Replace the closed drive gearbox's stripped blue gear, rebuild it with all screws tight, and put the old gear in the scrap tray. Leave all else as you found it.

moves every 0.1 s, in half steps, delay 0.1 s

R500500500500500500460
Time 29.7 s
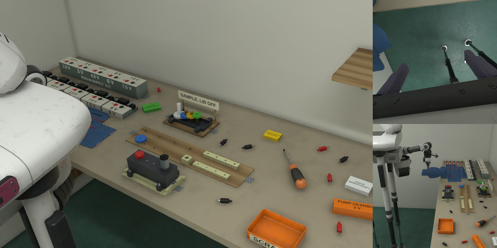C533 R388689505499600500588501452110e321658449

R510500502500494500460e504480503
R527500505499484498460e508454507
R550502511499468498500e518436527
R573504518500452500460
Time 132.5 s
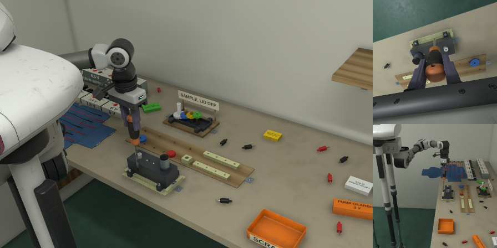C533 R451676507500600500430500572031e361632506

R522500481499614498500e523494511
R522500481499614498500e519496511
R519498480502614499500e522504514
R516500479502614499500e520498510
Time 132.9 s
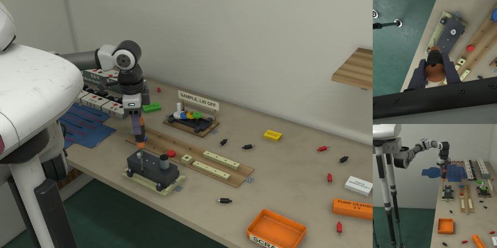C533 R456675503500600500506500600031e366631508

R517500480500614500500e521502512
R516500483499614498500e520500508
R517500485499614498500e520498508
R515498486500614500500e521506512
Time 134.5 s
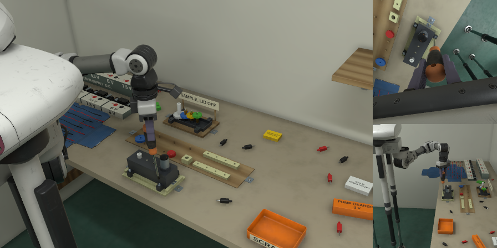C533 R465676495500600500509500400031e378635515

hold
hold
R501508497500494500500
R500516496500490500500
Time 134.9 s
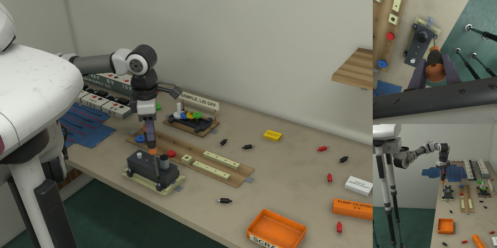C533 R465676495500600500507500400031e378635515

R500518496500490500500
R499516498500492500500
R500512500
R500508500499490498500
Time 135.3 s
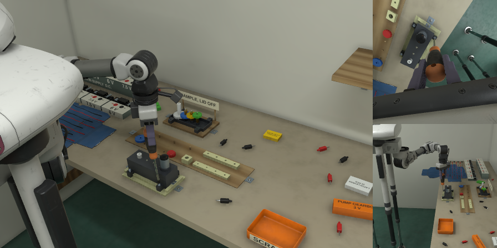C533 R465680494500600500514500401031e378636515

R501504497500456500500
R503502496500420500500
R505502496500396500500
R505502496500384500500
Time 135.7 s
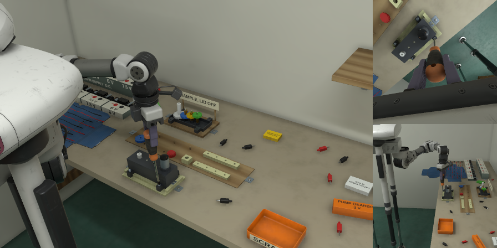C533 R465680493500600500551500414031e378633514

R507502496500378500500
R507502496500376500500
R508502498500376500500
R506502499500382500500
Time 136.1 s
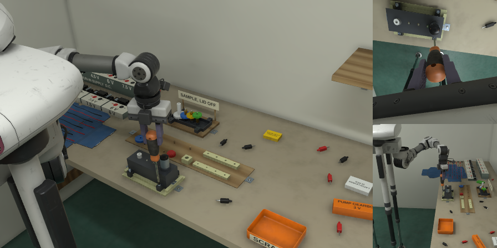C533 R467680493499600500599500485031e378624512

R505502502500410500500
R503502501500440500500
R503502501500456500500e502508504
R503502501500460500500e499516507
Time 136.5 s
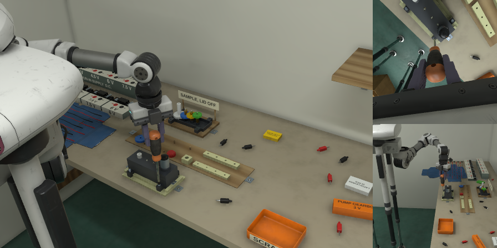C533 R467680493500600500590500543031e378617510

R504502503500460500500
R504502503500454500500
R504502503500426500500e499506503
R503504505500396500500e498504501
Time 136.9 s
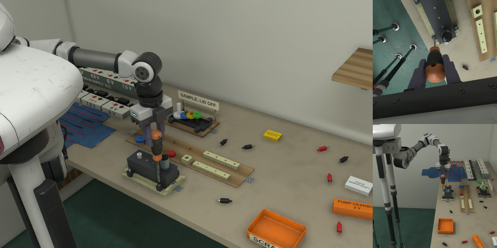C533 R468680493499600500571501570031e379617510

R503504505500380500500e497508504
R501504506500378500500e497500499
R501504506500378500500e496508502
R498504505500376500500e495504498
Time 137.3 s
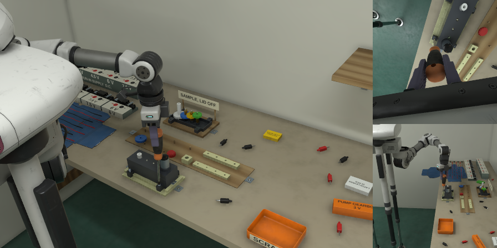C533 R468680495499600500482500598031e379617511

R498504505500376500500e494510501
R495506504500376500500e492502497
R495506504500376500500e494510501
R495506503500376500500e490504498
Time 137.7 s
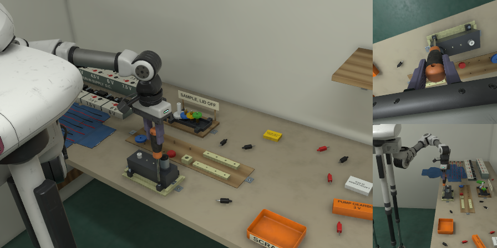C533 R467680496500600500412499547031e378618510

R495506503500378500500e492500497
R496506500500378500500e489500496
R495508498500376500500e492504497
R496508497500384500500e491508500
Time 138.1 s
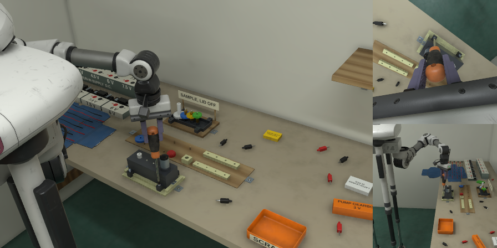C533 R466680496499600500404499471031e377617510

R497508499499426498500e496508500
R500508500499472498500e496504500
Re496504500
hold
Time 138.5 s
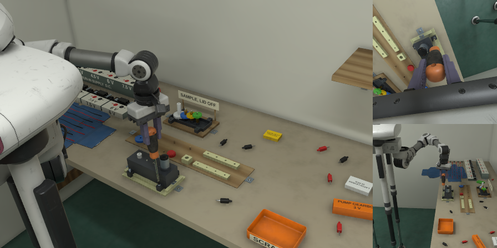C533 R466680496499600500426499433031e376617509

R502506499501508497500
R503494501501550497500
R504482503501596497500e504538513
R505484502499620498500
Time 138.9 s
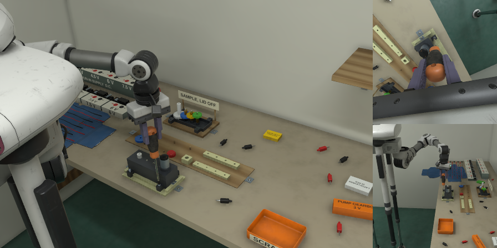C533 R466679496500600500412500452031e376618510

R505496502500624500500
R507502501500624500500
R506500499501622497500
R505500497501622497500
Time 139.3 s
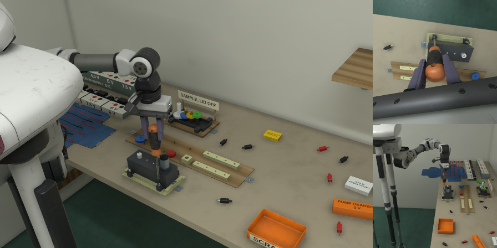C533 R467678496500600500408500539031e378628514

R505500496502624499500e511522508
R504500494500624500500e509508505
R502498495500622500500e504504503
R501500493500622500500e504494500
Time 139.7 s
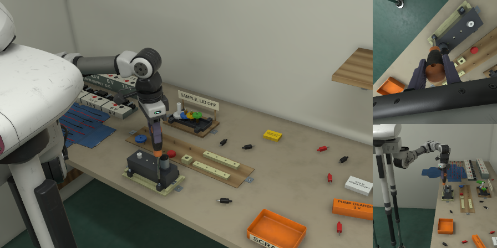C533 R468678495500600500472500596031e380633515

R499500494500624500500
R496500493499624498500e495498498
R497500495499624498500e493500499
R496500495500624500500e497496499
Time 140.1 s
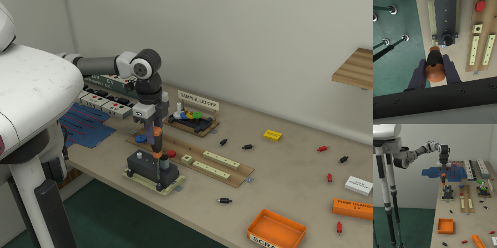C533 R468678494500600500558500582031e381634516

R496500495500624500500e497498499
R494500496500622500500e496504500
R493498499499622498500e494498496
R494500501499624498500
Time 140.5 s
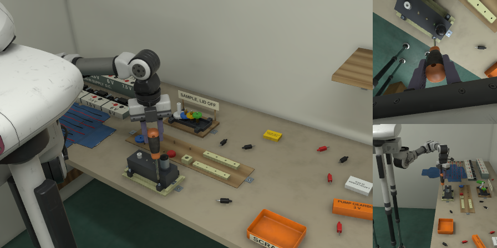C533 R467678493500600500600500506031e380634515

R495502503502624499500e492498497
R495506503502624499500e490500498
R495506503500614500500e492496497
R496508502e488484495
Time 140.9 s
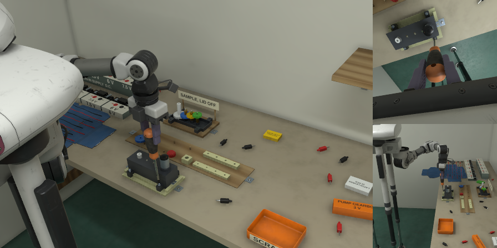C533 R465679493500600500567500426031e378634515

R501508502500504500500e490474494
R504508498500452500500e495472494
R503508496500418500500
R505506497500394500500
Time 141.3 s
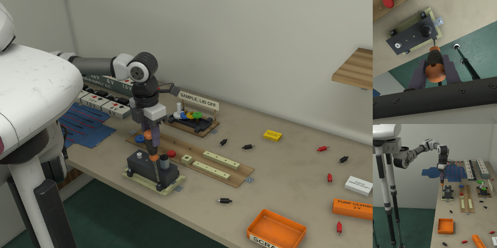C533 R466680493500600500577500436031e377628513

R505506497501382502500e505476496
R508506498501376502500
R507506501501376502500
R505506502500374500500
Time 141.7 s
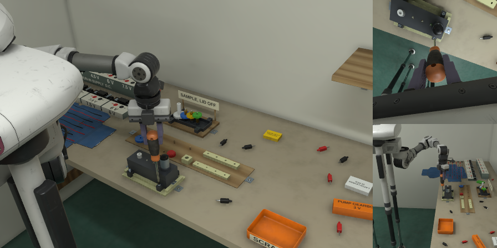C533 R467680493500600500600500506031e378623512

R506506504500374500500e503486496
R506506504500376500500e504494500
R505506506498376501500e505500502
R504506507500376500500e500498500
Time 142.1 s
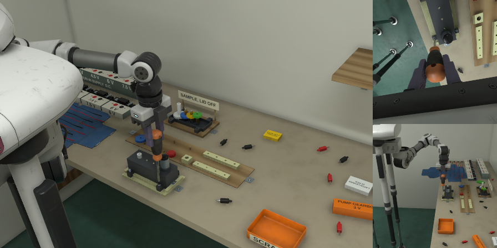C533 R468680493500600500557500582031e379618511

R501506506500376500500e498506501
R501506506500374500500e497502499
R499506507500374500500e496508500
R498506505500376500500e496504500
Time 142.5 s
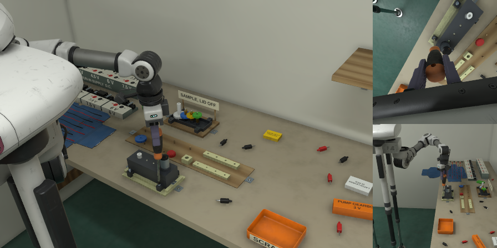C533 R468680495500600500471500596031e379617510

R495506504500376500500e496508500
R495506504500374500500e492502497
R495506503500374500500e493506499
R494506501500376500500e492502497
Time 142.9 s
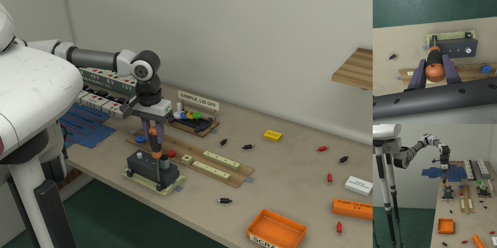C533 R467680496500600500404500527031e377618510

R494506501500376500500e493496495
R495504498500376500500e494500496
R496504497500384500500e496506500
R497504499500424500500
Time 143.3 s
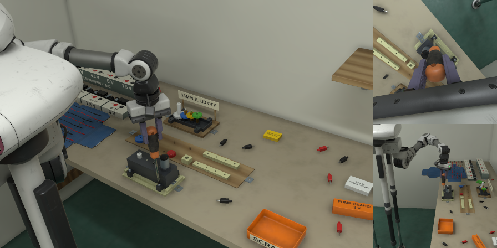C533 R466680496500600500412500452031e376617509

hold
R500504500500494500500
hold
R502502499500508500500
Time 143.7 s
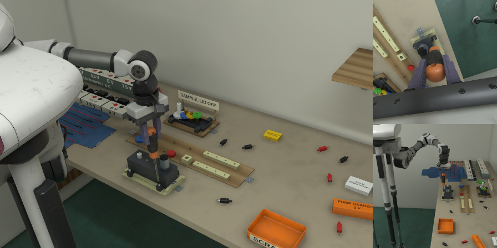C533 R465680495500600500426500433031e376617509

R503492501500550500500
R505482502500596500500e506538517
R506486504499618498500
R507496501501622497500
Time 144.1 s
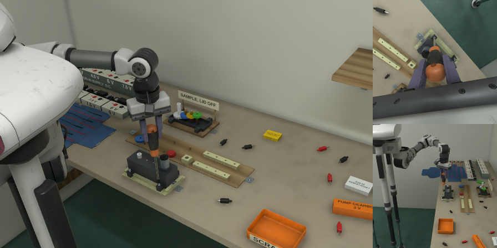C533 R466678496500600500401500484031e377623512

R506502499501622497500
R506502499502624499500
R505500497500624500500
R505500496500622500500e508516507
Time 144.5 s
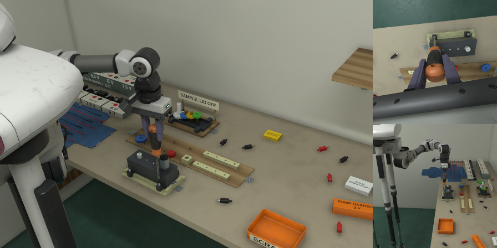C533 R468678496500600500419500558031e379630514

R504500494499622498500e506508504
R502498495501624497500e505508502
R501500493502624499500e503498501
R499500494500622500500
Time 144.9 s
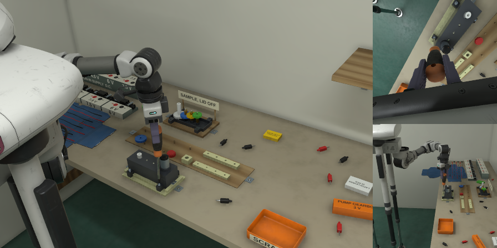C533 R468678494500600500495500600031e380634515

R499500494500622500500e497492499
R497500495499624498500
R496498495500624500500e495492498
R494500496500624500500e495498498
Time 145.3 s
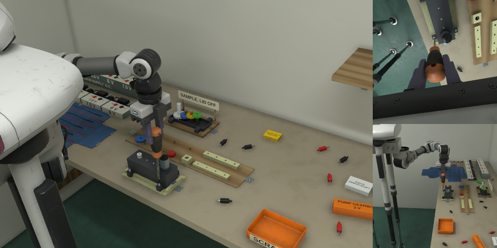C533 R468678493500600500574500567031e381634516

R494500496500624500500e495496498
R493500499499624498500e492502497
R494500501499622498500e493508499
R495502503502622499500e492498497
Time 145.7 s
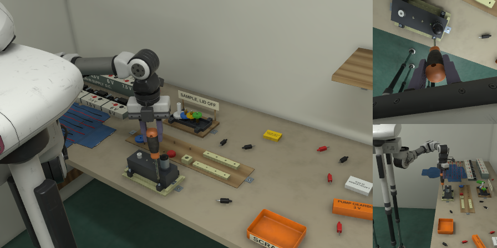C533 R466678493500600500599500483031e379633515

R495504503502624499500e497506499
R495506503500614500500e489492496
R496508502500564500500e488484495
R500508500500506500500e496482495
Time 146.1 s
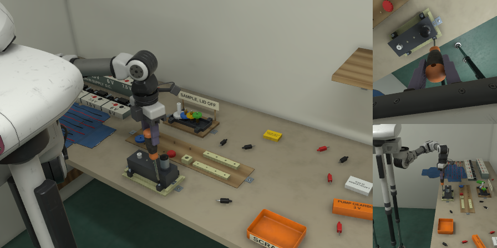C533 R465679493500600500555500416031e378634515

R504508498500452500500e498482496
R504508498500416500500e501472493
R505506497500394500500e502462490
R505506497500382500500e503470492
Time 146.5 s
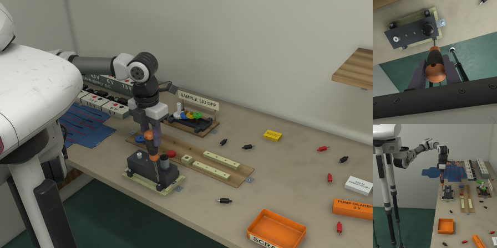C533 R466680493500600500583500444031e377629513

R506506499500376500500
R507506501500376500500
R508506503498376501500
R508506503498374501500e505482496
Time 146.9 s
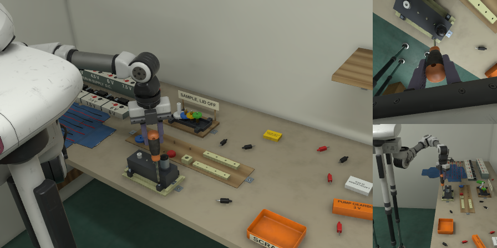C533 R467680493500600500596500528031e378621511

R506506504500374500500e504498500
R504506505500376500500e504508503
R503506505500376500500e501504502
R501506506500376500500e498504501
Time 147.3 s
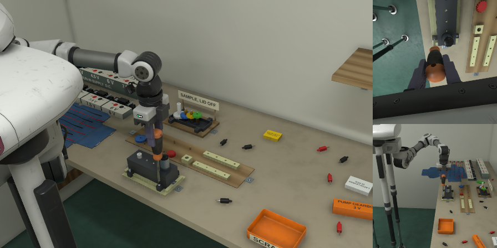C533 R468680494500600500537500593031e379618511

R501506506500376500500e500502500
R499506507498374501500e496508502
R496506506500374500500e493504499
R495506504500376500500e491496495
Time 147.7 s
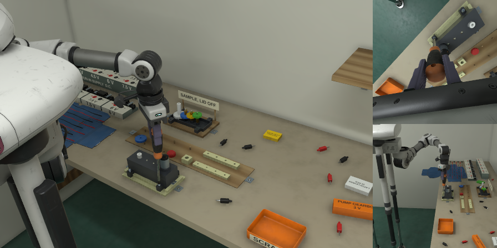C533 R468680495500600500451500587031e379618511

R495506504500376500500e492502497
R495506503500374500500e494500496
R494506501500374500500e493506499
R496506500500376500500e494498496
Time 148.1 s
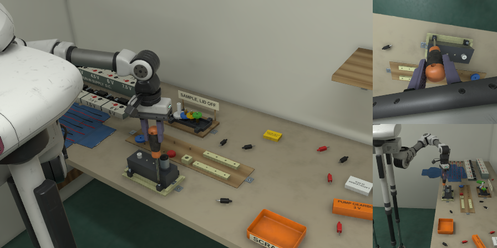C533 R467680496500600500401500516031e377617510

R495504498498376501500e495504498
R495504498500384500500e494510501
R497504499500424500500
R500504500
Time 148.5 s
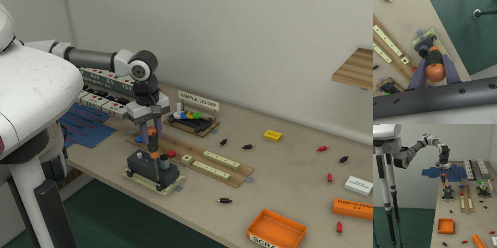C533 R465680495500600500422500437031e376618509

hold
hold
R503492501500550500500
R505482502501600497500e503538514
